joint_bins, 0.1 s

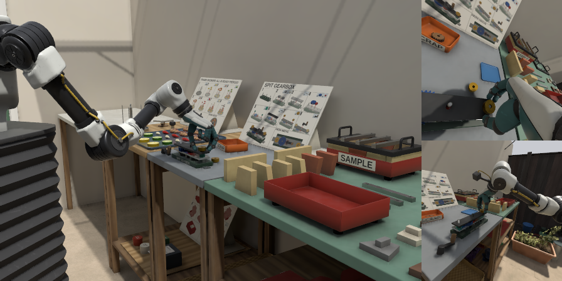R joints 26 18 88 -15 -93 55, 513 -433 70, 0 0 -100, 46 -89 0, 34, tips 14 23 124, 25 70 125, 6 72 125, -9 41 57, -22 41 52. Torso joints 377. Base. Camera -782 -1010 386, 90 38 -20, 38 -92 -1

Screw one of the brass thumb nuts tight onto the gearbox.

121 141 136 158 140 101 104 129 129 128 128 128 128 128 128 128 128 129 129 128 128 128 128 128 128 128
